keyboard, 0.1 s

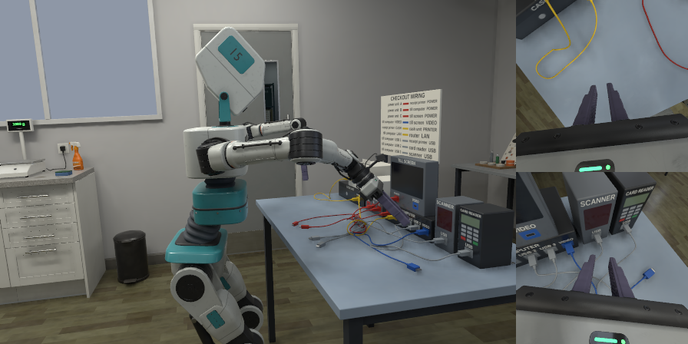R 451 344 1098, 65 72 -24, -36 1 -93, 29. L 218 302 1708, 10 99 -2, -20 0 -98, 22. Base. Camera 444, -1 15 99, 100 5 0

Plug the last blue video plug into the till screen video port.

R> a9 f2 s16 e6
